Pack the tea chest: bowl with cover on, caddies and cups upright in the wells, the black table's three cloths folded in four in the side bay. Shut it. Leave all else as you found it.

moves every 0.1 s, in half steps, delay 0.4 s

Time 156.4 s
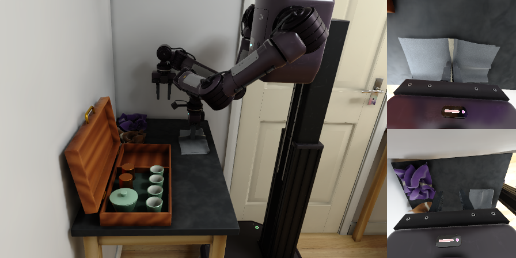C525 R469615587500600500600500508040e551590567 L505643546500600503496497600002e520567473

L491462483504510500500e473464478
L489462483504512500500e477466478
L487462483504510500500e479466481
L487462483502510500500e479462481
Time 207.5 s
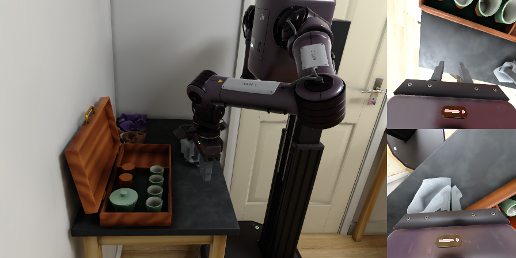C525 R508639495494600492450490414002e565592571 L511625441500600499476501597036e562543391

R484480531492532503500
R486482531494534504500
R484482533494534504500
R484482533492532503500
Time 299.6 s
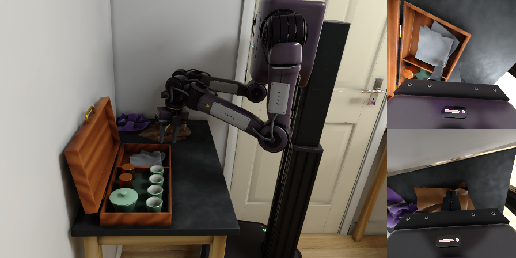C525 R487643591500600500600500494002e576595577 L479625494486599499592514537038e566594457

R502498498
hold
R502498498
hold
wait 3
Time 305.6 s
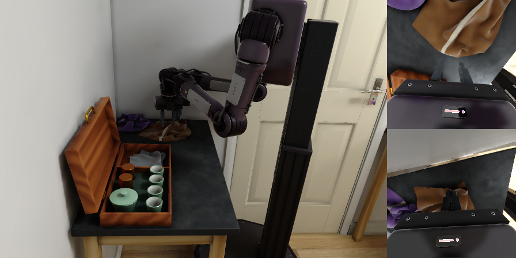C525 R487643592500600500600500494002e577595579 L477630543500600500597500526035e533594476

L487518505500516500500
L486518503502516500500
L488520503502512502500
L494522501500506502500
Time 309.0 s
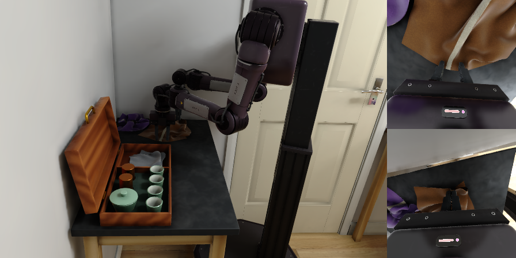C525 R487643592500600500600500494002e577595579 L471648546500600500600500506035e535593482

hold
L503504497500500500494
hold
L502504498500500500493
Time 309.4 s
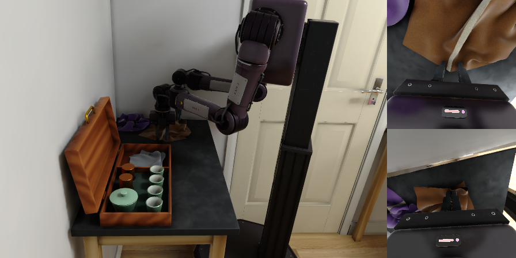C525 R487643592500600500600500494002e577595579 L471648546500600500600500506030e535593482

hold
L503504497500500498494
L503504497500500498494
hold
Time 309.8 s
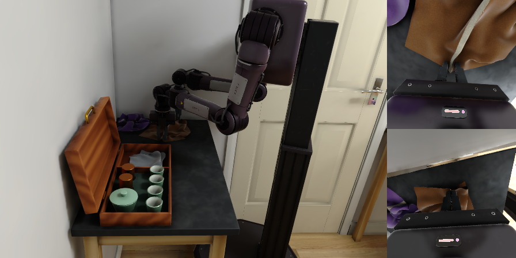C525 R487643592500600500600500494002e577595579 L471648546500600501600500506018e535594482

hold
hold
hold
hold
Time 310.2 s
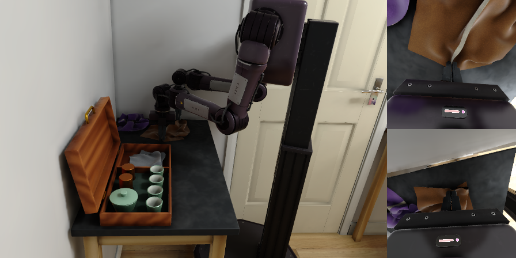C525 R487643592500600500600500494002e577595579 L471648546500600500600500506003e535593482

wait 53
R500496498500502500500 L503500497500502500500
R500492498500504500500 L503494497498508500500
R498486498500508500500 L503482495498514500500
R498480498500512500500 L503470493500520500500
R495476497500516500500 L502462491500524500500
R495474497500516500500 L502460491500526500500
R493474497500516500500 L502460491500526500500
R493472495500516500500 L502460489500524502500
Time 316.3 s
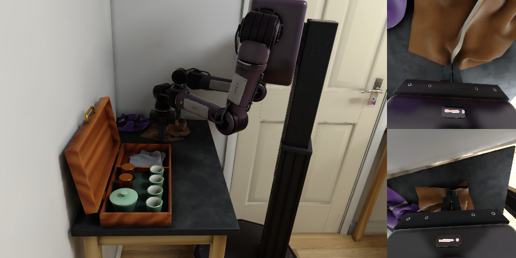C525 R486641592500600500600500490002e576595579 L471647545500600500600500500003e535594481

R492468494502508502500 L499460488500514502500
R490466492503500503500 L499460488500502502500
R488464492501496504500 L497460486501496504500
R488464490499494504500 L497462486501496504500
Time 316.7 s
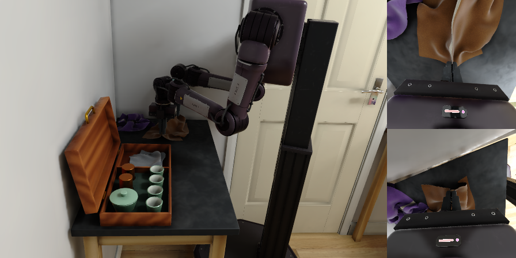C525 R485636591500600500598500478002e574595580 L471638544500600500598500481003e535594480

R487462489501494504500 L497462486501494504500
R487462489501496504500 L496462484501494504500
R486464491501496504500 L495464485501494506500
R483464489501494506500 L493466485501494506500
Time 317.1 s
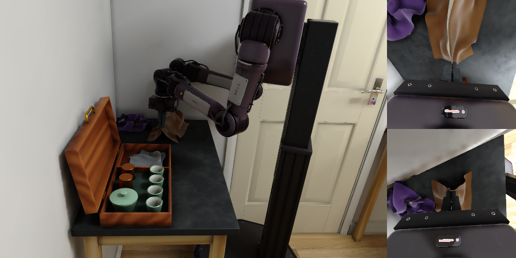C525 R483629590498600501597502476002e572594582 L471630541498600500597502477003e535594478

R478466486501494506500 L488466484501494504500
R478470484501494504500 L485470481499496504500
R477476487501496504500 L482476482499496504500
R477482489501496504500 L482482484501496504500
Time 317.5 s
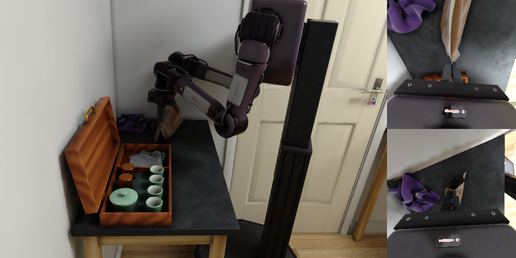C525 R479621588495600501598505480002e568594582 L469622538494600501598506481003e534594476

R481486490 L489486488
R490490494500498502500 L494492493500498502500
R497494497 L497494497
hold
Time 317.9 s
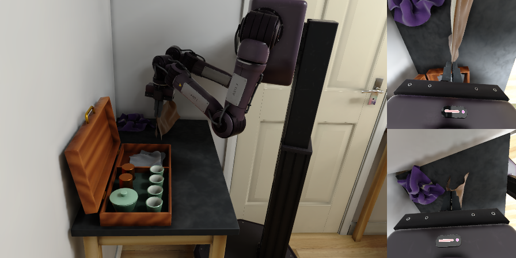C525 R474615585491600502598509484002e563593582 L466615534491600501598509484003e531594475

hold
hold
hold
hold
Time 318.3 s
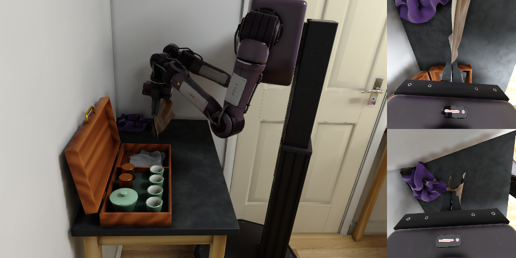C525 R471613584490599502598510486002e561592582 L464613533489599501598511486003e531593475

R504500501
hold
hold
hold
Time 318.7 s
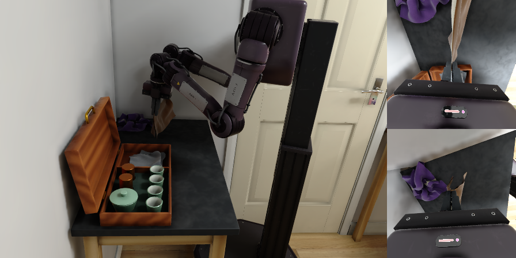C525 R471613583490599502598510486002e561592582 L464613533489599501598511486003e531593475

hold
hold
hold
hold
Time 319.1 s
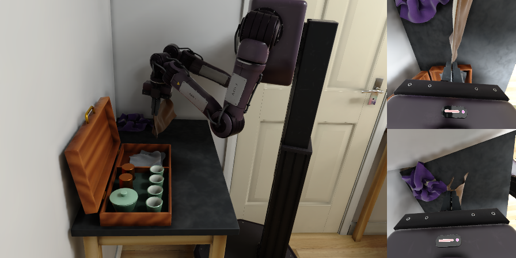C525 R471613584490599502598510486002e561592582 L464613533489599501598511486003e531593475

hold
hold
hold
hold
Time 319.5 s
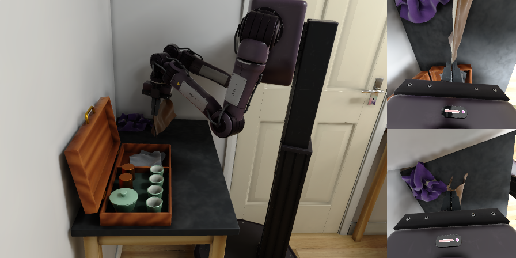C525 R471613584490599502598510486002e561592582 L464613533489599501598511486003e531593475

R502502500500500502500 L503504497
R504508499501500504500 L505508497500500502500
R508516500501500504500 L508514498501500504500
R512520499501502506500 L512518497501500506500
R516524498500502508500 L516522496500502508500
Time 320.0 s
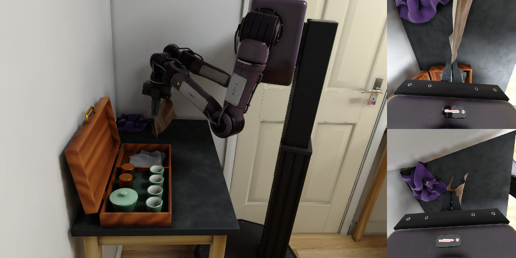C525 R471613584490599502598510486002e561592582 L464613533489599501598511486003e531593475

R518524498500500510500 L518524496500502508500
R522524497502500508500 L521524495502500508500
R524522497502500508500 L524520497502500508500
R526520496502500508500 L526518496502500508500
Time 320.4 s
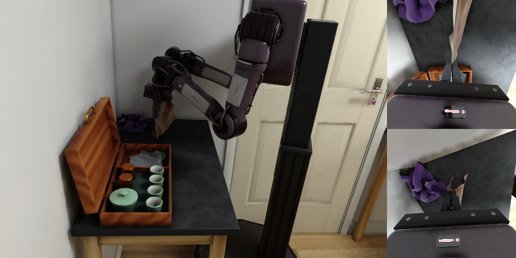C525 R472616584487599502598513486002e565593582 L465617532487599502598513486003e533594472

R526518496502500510500 L528520496502500508500
R526520496502500508500 L526520496502500508500
R528520496501500506500 L525520494502500508500
R528518496501500506500 L525518494501500506500
